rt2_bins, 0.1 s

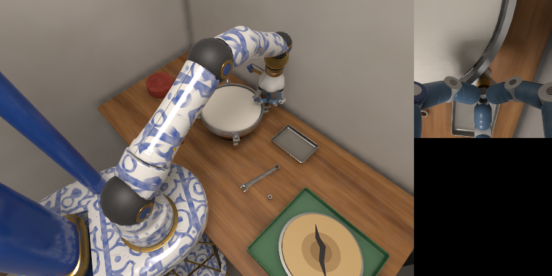R 572 304 895, -1 1 -100, 100 1 -1, 9, tips 0 -12 131, 10 6 132, -11 6 132. Base. Camera 191 -252 1642, 13 54 -83, 94 -33 -7

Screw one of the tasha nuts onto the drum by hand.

0 128 128 127 128 129 83 255 128 128 128 128 128 128 128 128 128 128 128 128
